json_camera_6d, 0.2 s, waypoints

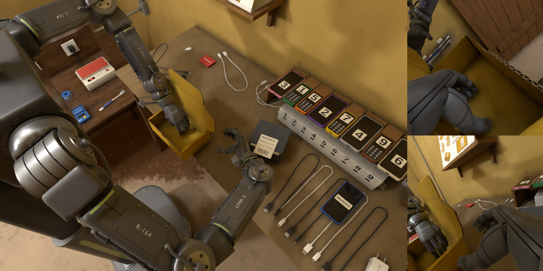R 61 17 817, -74 -10 66, 43 -83 36, 54, tips 13 6 104, 18 73 105, 3 72 105, -10 73 102, -23 75 92. L -107 -29 987, 9 54 84, -64 -61 46, 47, tips 12 -9 105, 18 -70 105, 3 -67 105, -11 -69 102, -23 -71 92. Base. Camera 1668, -9 -54 -84
{"right": {"position": [0.061, 0.017, 0.817], "rotation": [-0.514, -0.556, -0.653, 0.432, -0.825, 0.364], "gripper": 0.054, "thumb": [0.013, 0.006, 0.104], "index": [0.018, 0.073, 0.105], "middle": [0.003, 0.072, 0.105], "ring": [-0.010, 0.073, 0.102], "little": [-0.023, 0.075, 0.092]}, "left": {"position": [-0.107, -0.029, 0.987], "rotation": [-0.760, 0.583, -0.288, -0.644, -0.610, 0.461], "gripper": 0.047, "thumb": [0.012, -0.009, 0.105], "index": [0.018, -0.070, 0.105], "middle": [0.003, -0.067, 0.105], "ring": [-0.011, -0.069, 0.102], "little": [-0.023, -0.071, 0.092]}, "base": [0.000, 0.000, 0.000]}

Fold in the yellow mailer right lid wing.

{"right": {"position": [0.040, -0.003, 0.834], "rotation": [-0.425, -0.581, -0.694, 0.517, -0.785, 0.341], "gripper": 0.054, "thumb": [0.013, 0.005, 0.105], "index": [0.018, 0.073, 0.105], "middle": [0.003, 0.072, 0.105], "ring": [-0.010, 0.073, 0.102], "little": [-0.023, 0.075, 0.092]}, "left": {"position": [-0.109, -0.022, 1.000], "rotation": [-0.760, 0.581, -0.291, -0.644, -0.614, 0.457], "gripper": 0.032, "thumb": [0.015, -0.022, 0.104], "index": [0.019, -0.063, 0.105], "middle": [0.003, -0.066, 0.106], "ring": [-0.011, -0.069, 0.102], "little": [-0.023, -0.071, 0.092]}, "base": [0.000, 0.000, 0.000]}
